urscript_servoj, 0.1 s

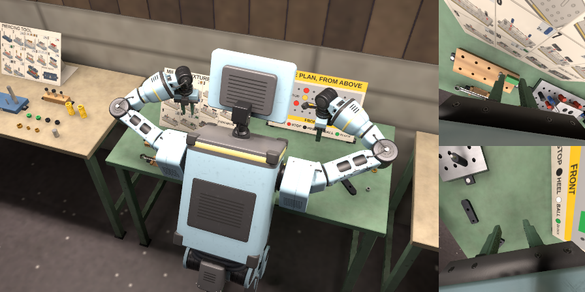R joints 135 60 -80 121 108 -105 -26, 418 -274 165, 0 0 -100, 100 0 0, 46. L joints 137 73 -79 125 -71 108 -111, 383 338 168, 0 0 -100, 23 -97 0, 30. Torso joints 343. Base. Camera -916 -325 1468, 64 25 -73, 33 -94 -4
servoj([2.3565, 1.0462, -1.3899, 2.1098, 1.8789, -1.8376, -0.4578]) # right
rq_move(148) # right
servoj([2.3879, 1.2766, -1.3810, 2.1894, -1.2373, 1.8820, -1.9370]) # left
rq_move(186) # left
set_torso([0.343])
set_base([0.000, 0.000, 0.0000])

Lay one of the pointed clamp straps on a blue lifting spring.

servoj([2.3574, 1.0479, -1.3889, 2.1131, 1.8791, -1.8373, -0.4560]) # right
servoj([2.3890, 1.2786, -1.3799, 2.1925, -1.2368, 1.8816, -1.9358]) # left
set_base([-0.047, 0.006, 0.0000])
